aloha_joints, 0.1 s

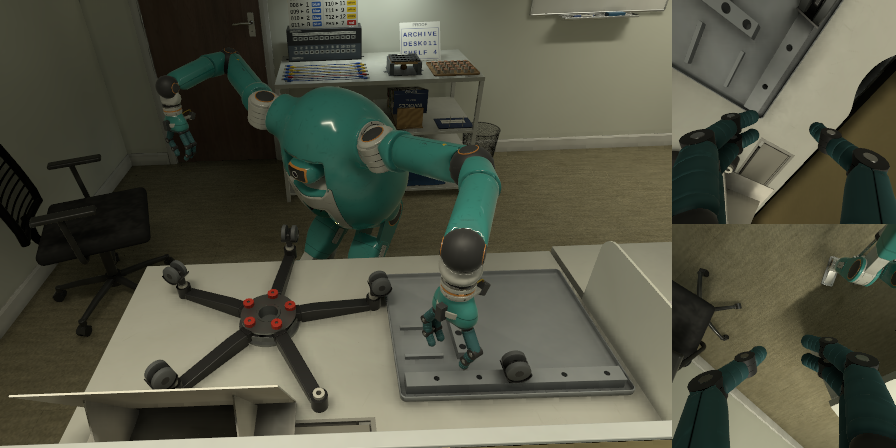R joints 114 139 -85 130 107 -86 -84, 281 -472 192, 1 0 -100, -18 98 -1, 38, tips 0 -28 146, 12 27 147, -12 27 146. L joints 96 105 -77 62 -74 88 55, 444 670 181, 0 2 -100, 28 96 2, 56, tips 0 37 146, 12 -36 147, -12 -36 147. Torso joints 381. Base. Camera 1007 906 872, -61 -56 -56, -66 75 -3
[1.673, 1.827, -1.343, 1.078, -1.292, 1.538, 0.952, 0.44, 0.000, 0.037, 0.146, 0.012, -0.036, 0.147, -0.012, -0.036, 0.147, 1.981, 2.418, -1.492, 2.271, 1.869, -1.507, -1.466, 0.30, 0.000, -0.028, 0.146, 0.012, 0.027, 0.147, -0.012, 0.027, 0.146, 0.381, 0.000, 0.000, 0.000]

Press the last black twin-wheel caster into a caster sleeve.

[1.677, 1.823, -1.341, 1.081, -1.299, 1.542, 0.959, 0.44, 0.000, 0.037, 0.146, 0.012, -0.036, 0.147, -0.012, -0.036, 0.147, 1.980, 2.414, -1.497, 2.264, 1.868, -1.503, -1.472, 0.30, 0.000, -0.028, 0.146, 0.012, 0.027, 0.147, -0.012, 0.027, 0.146, 0.381, -0.013, 0.016, 0.028]
